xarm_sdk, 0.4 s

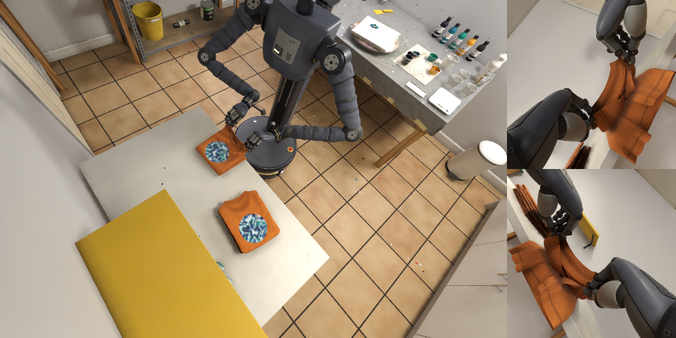R 436 -21 59, 82 -10 -56, 54 41 73, 0, tips 13 49 122, 22 47 124, 0 54 127, -13 47 122, -28 49 109. L 467 133 55, 82 -10 -56, -43 52 -73, 0, tips 15 -52 119, 22 -60 126, 2 -52 124, -12 -49 122, -28 -51 110. Base. Camera 1002 461 1040, -42 -21 -89, -65 74 13
right.set_servo_cartesian([436.1, -20.9, 59.4, 127.2, 23.1, 99.5])
right.set_gripper_position(0)
right.move_thumb(12.6, 49.0, 122.5)
right.move_index(21.8, 46.8, 124.5)
right.move_middle(0.5, 53.7, 126.6)
right.move_ring(-12.9, 47.1, 121.8)
right.move_little(-27.9, 48.7, 109.5)
left.set_servo_cartesian([467.0, 133.1, 55.3, -127.1, 22.9, -113.5])
left.set_gripper_position(0)
left.move_thumb(14.7, -52.2, 119.3)
left.move_index(22.3, -60.0, 126.4)
left.move_middle(2.0, -52.4, 124.0)
left.move_ring(-12.5, -49.1, 121.9)
left.move_little(-27.9, -51.1, 109.6)
base.move(0.0, 0.0, 0.0)

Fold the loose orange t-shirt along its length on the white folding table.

right.set_servo_cartesian([427.7, -20.8, 43.0, 124.2, 24.0, 98.3])
right.move_thumb(20.3, 80.7, 103.1)
right.move_index(18.2, 29.0, 115.1)
right.move_middle(4.8, 39.9, 119.6)
right.move_ring(-12.8, 47.2, 121.7)
left.set_servo_cartesian([459.9, 134.2, 40.9, -124.3, 23.9, -112.1])
left.move_thumb(19.8, -73.7, 106.0)
left.move_index(19.7, -35.1, 115.2)
left.move_middle(4.3, -43.9, 120.0)
left.move_ring(-12.5, -49.7, 121.9)
left.move_little(-27.8, -51.1, 109.6)
base.move(-0.2, 0.0, 0.0)
